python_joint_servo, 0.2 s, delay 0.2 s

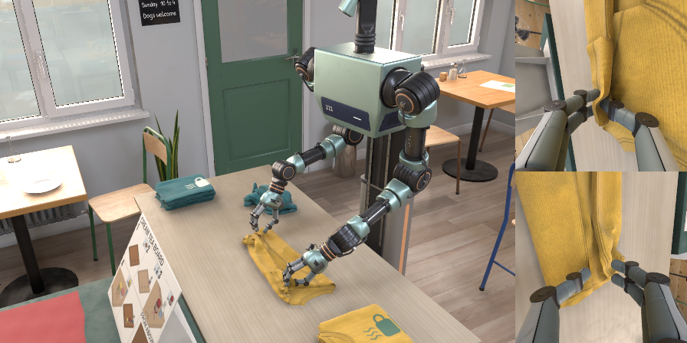R joints -33 -9 113 1 -49 -1, 349 -187 60, 52 7 -85, 85 -12 51, 28, tips 0 -23 146, 12 22 147, -12 22 147. L joints -21 -9 90 35 -27 -56, 432 106 34, 71 -32 -63, -58 25 -78, 0, tips 0 6 143, 12 -9 145, -12 -8 145. Torso joints 858. Base. Camera 1162 1114 1035, -48 -77 -43, -84 54 -4
right.servo_j([-0.575, -0.151, 1.972, 0.011, -0.856, -0.020])
right.gripper.move(0.028)
right.move_thumb(0.000, -0.023, 0.146)
right.move_index(0.012, 0.022, 0.147)
right.move_middle(-0.012, 0.022, 0.147)
left.servo_j([-0.374, -0.163, 1.575, 0.613, -0.477, -0.980])
left.gripper.move(0.000)
left.move_thumb(0.000, 0.006, 0.143)
left.move_index(0.012, -0.009, 0.145)
left.move_middle(-0.012, -0.008, 0.145)
torso.move(0.858)
base.move(0.000, 0.000, 0.000)

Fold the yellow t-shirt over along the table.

right.servo_j([-0.464, -0.105, 2.026, 0.011, -1.183, 0.043])
right.gripper.move(0.030)
right.move_thumb(0.000, -0.024, 0.146)
right.move_index(0.012, 0.023, 0.147)
right.move_middle(-0.012, 0.024, 0.147)
left.move_thumb(0.000, -0.011, 0.133)
left.move_index(0.012, 0.006, 0.139)
left.move_middle(-0.012, 0.007, 0.138)
